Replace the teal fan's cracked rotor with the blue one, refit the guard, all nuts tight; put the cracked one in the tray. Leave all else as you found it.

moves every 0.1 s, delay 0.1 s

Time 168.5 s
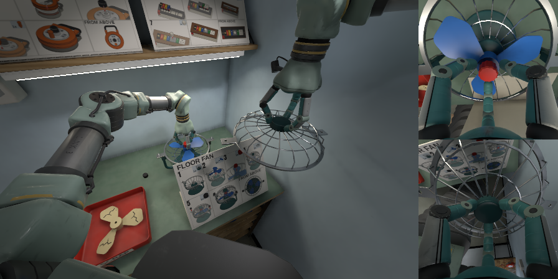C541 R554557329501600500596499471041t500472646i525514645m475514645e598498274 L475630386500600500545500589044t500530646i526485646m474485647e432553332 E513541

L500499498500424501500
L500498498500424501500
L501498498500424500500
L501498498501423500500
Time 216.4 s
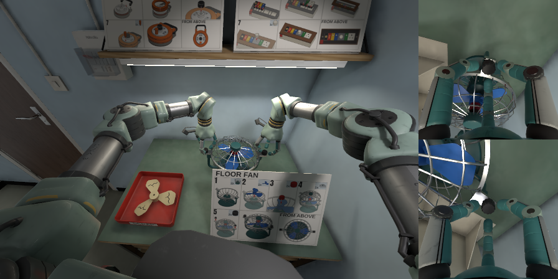C541 R575628371499600500597501525037t500474646i523513646m477513646e591550303 L500628375500600500418500558036t500526647i522487647m477487646e443564334 E513541

R500504497500425499500 L500504498500422500500
R500508498500429499500t500504500i497498500m503499500 L500508498500426500500t500495500i496503500m503501501
R499508498500449500500t500505500i496498500 L500508498500447500500t500494500m504502501
R500505498500472500500m503498500 Lt500494500i495503500m504502500
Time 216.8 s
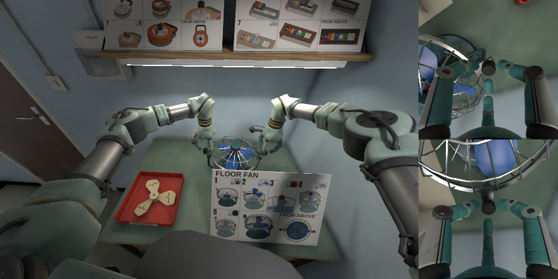C541 R575629371500600500550500587034t500476646i522512646m478513646e591552304 L500629375500600500402500479033t500524647i521488647m478488647e443569334 E513541

R500501498500490500500t500504500i496498500m503498500 L500501498500490500500t500499499i499501499m502501499
R500499497500499500500m503498500 L500499498500499500500t500490496i488507494m513507494
R500499497500503500500m503498500 L500499498500502500500t500481490i477513486m523513486
R500499497500507500500t500507497i491495496m509495496 L500499499500507500500t500472484i468519476m532519476
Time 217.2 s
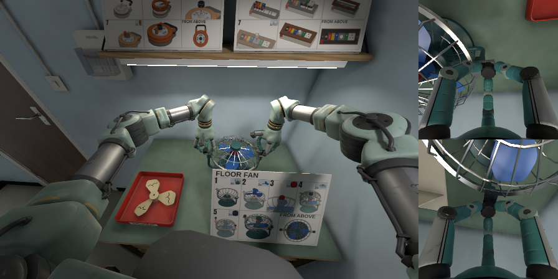C541 R575630371500600500536500593025t500480647i518510647m481511646e591552304 L500631375500600500406500465022t500519646i516491645m483490646e443570333 E513541

R500499497500525500500t500514493i482490490m517491491 L500498499500526500500t500469480i464521470m536522469
R500498497500546500500t500512494i485491491m514492492 L500498499500548500500t500471482i466519473m534521472
R500498498500562500500t500512494i484491491m514491492 L500498499500565500500t500473484i469517476m532519475
R500498498500570500500t500513494i481490489m515489491 L500498499501573500500t500475485i471518478m531516477
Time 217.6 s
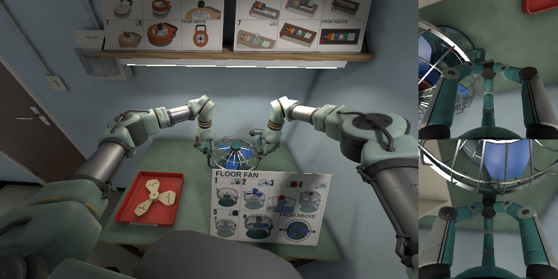C541 R575631371500600500562500578021t500483645i517509646m485510645e591552304 L500631375500600500400500495019t500518645i514491645m484492645e443568334 E513541

R500498498500573500500t500515492i479490487m517488489 L500498499501576500500t500476486i473517480m530515479
R500498497500574500500t500517491i477488485m519487487e493499502 L500498499500577500500t500477487i475517481m529514480
R500498497500574500500t500519490i475487483m522486485 L500498499500577500500i475517482m529514481
R500497497500574500500t500520489i473486482m523485484 L500498499500578500500i476517482m529512481
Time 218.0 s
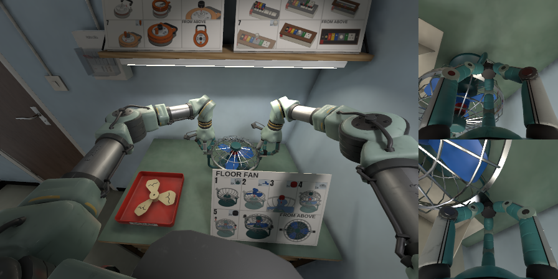C541 R575631371500600500599500511020t500483645i516508645m485510645e590552304 L500631375500600500428500569019t500518645i514491645m483493645e443564334 E513541

R500498497500574500500t500521488i472486481m524484483 L501498499500578500500t500478488m528513482
R500498497500574500500 L501498498500578500500i476516483
R500498497500574500500m523484483 L501498498500577500500t500479488
R500497497500574500500 L501498498500577500500
